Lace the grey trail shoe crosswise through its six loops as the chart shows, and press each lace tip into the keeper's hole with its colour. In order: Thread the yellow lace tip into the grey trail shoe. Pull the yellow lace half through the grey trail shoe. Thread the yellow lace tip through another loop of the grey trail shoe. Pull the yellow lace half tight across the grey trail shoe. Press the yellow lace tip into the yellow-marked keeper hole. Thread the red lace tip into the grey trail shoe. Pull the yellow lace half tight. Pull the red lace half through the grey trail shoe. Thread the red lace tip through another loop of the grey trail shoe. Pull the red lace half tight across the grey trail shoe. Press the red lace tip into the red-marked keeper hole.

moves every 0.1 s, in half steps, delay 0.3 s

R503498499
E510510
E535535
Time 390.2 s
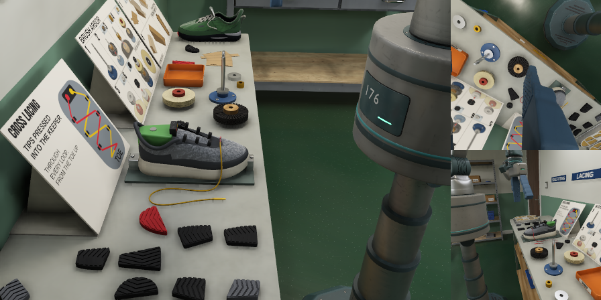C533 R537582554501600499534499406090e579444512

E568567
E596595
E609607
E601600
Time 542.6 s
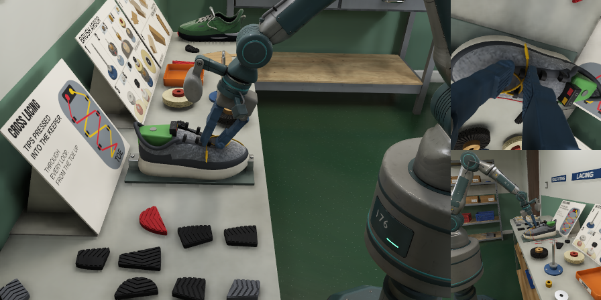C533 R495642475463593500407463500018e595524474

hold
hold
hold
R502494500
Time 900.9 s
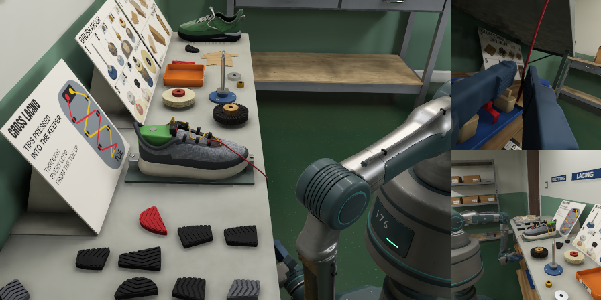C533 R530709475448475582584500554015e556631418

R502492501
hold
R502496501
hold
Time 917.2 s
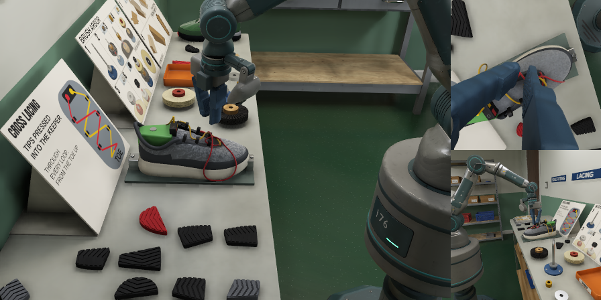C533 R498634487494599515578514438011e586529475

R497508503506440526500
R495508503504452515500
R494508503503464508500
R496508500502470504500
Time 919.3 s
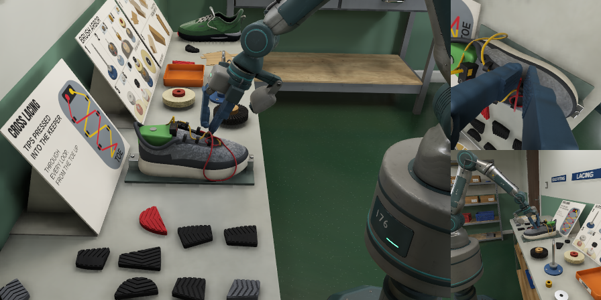C533 R495642489457590498590543512007e596524480

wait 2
R500498498
R498496498
R498496498
R498496498
R498496498
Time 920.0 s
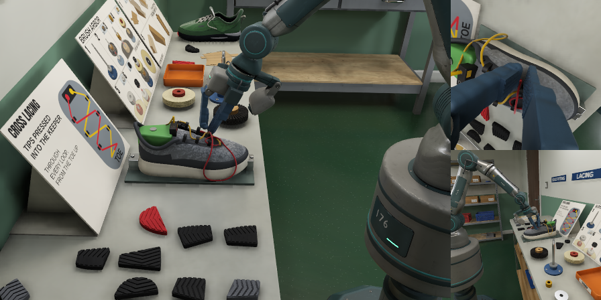C533 R495643489457590498590543512007e596524480

R496494498
R496494498
R496496498
R494494497
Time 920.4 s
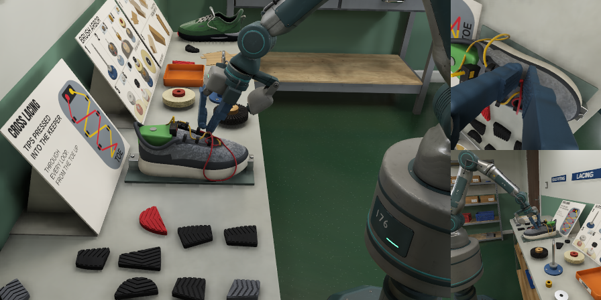C533 R494642489457590498590543512007e595524480

R492494497
hold
hold
R496494498
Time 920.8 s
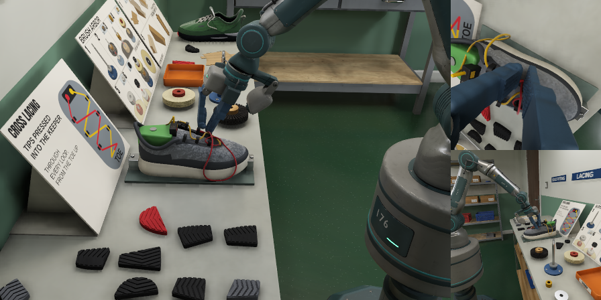C533 R493642489458591498590542513007e595525480

hold
R500496498
hold
hold
hold
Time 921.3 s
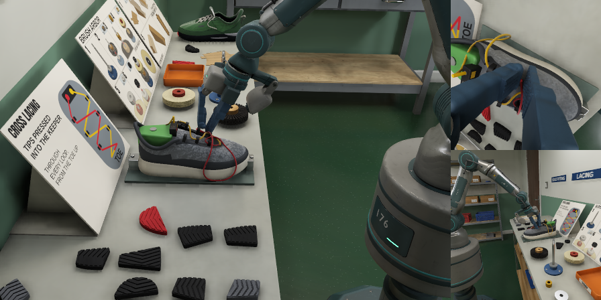C533 R493642489458591498590542513006e595525480

R502496498
R502494498
R502492496
R504492496
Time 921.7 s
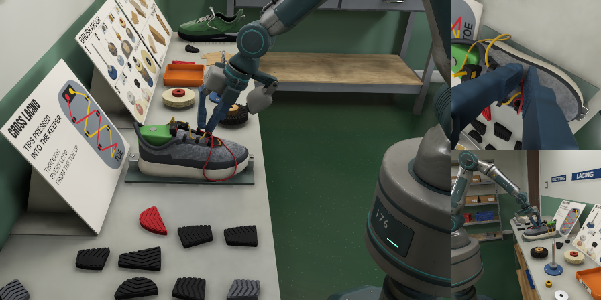C533 R493642489457590498590543512006e595524480

R504492498
hold
hold
hold
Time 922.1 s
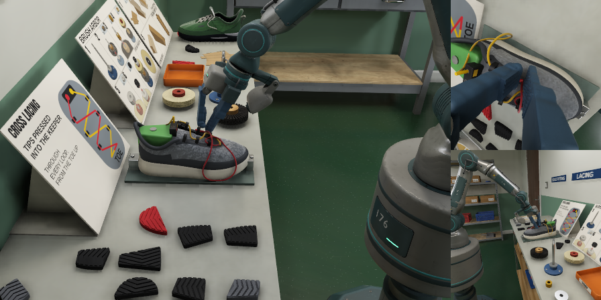C533 R493641488457590498590543512007e596524480

hold
hold
hold
R502496498
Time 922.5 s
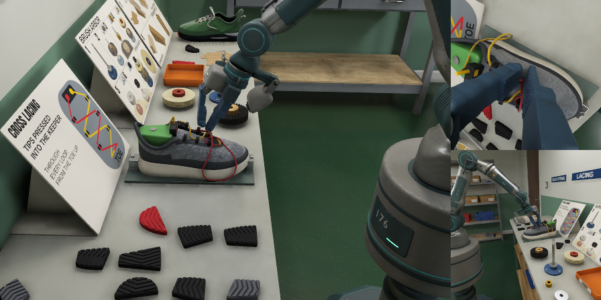C533 R493641488457590498590543512007e596524480

R500496498
R498496498
R498496500
hold
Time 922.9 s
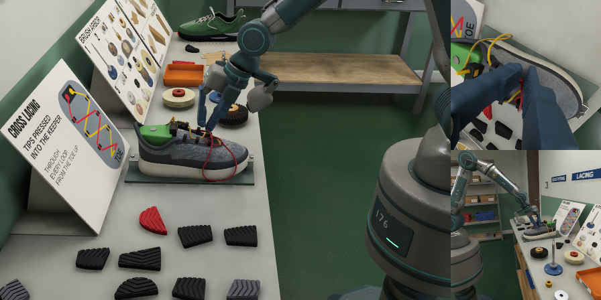C533 R493641488457590498590543512007e596524480

hold
hold
R500496498500502500500
R498496498498506500500
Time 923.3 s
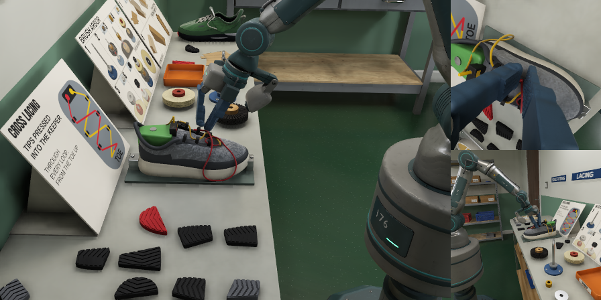C533 R493640489457590498590543512007e596524480

R496498498498506500500
R498498498498506500500
hold
R502496498
R502496498
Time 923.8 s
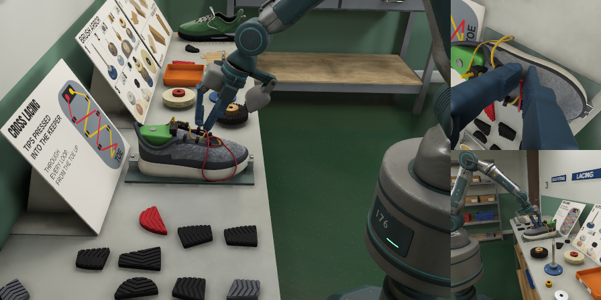C533 R492640488457590498590543509007e595524480

hold
hold
R500496498500504502500
R498496498498506502500
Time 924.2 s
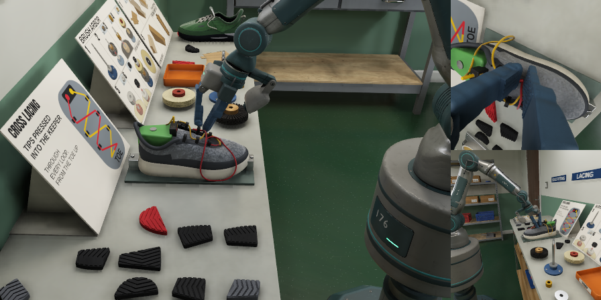C533 R492640488457590499590543507007e595524480

R498496498498506500500
R498496498498506500500
R498496498
hold
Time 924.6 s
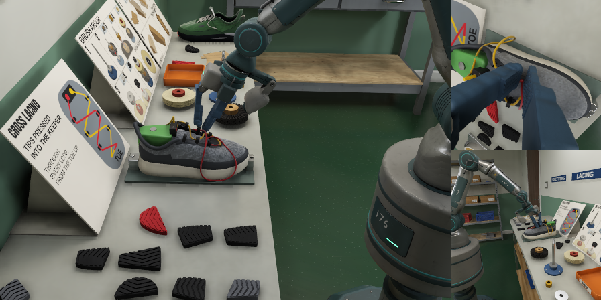C533 R491640488457590499590543505007e595524480

hold
hold
R502498498500502500500
R500496498500504500500
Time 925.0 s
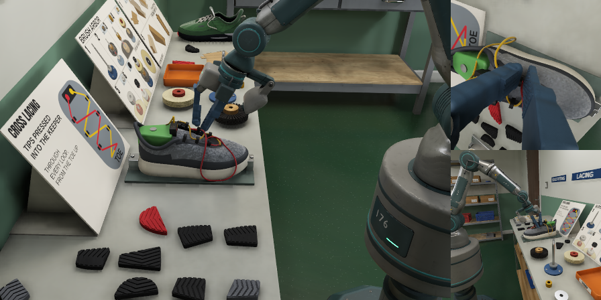C533 R490640488457590499590543502007e594525479

hold
hold
hold
hold
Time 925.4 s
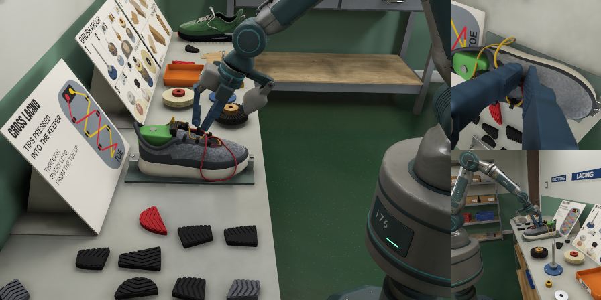C533 R490640488457590500590543501007e594525479

hold
hold
hold
hold
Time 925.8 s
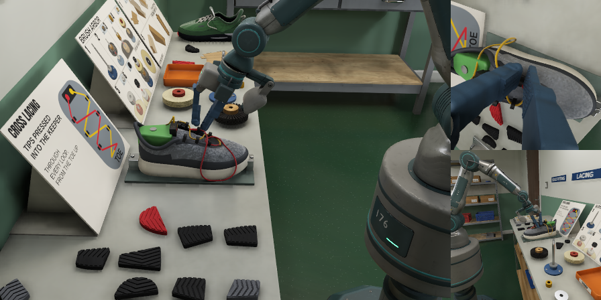C533 R490640488457590500590543501007e594525479

hold
hold
hold
hold
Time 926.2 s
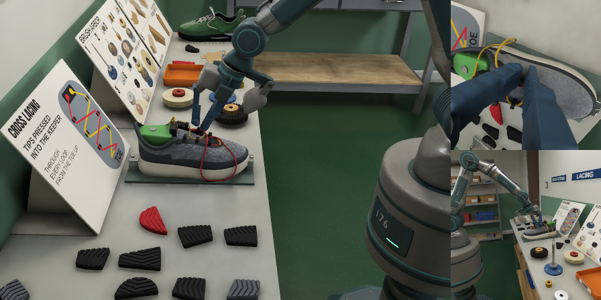C533 R490640488457590500590543501007e594525479

hold
hold
hold
hold
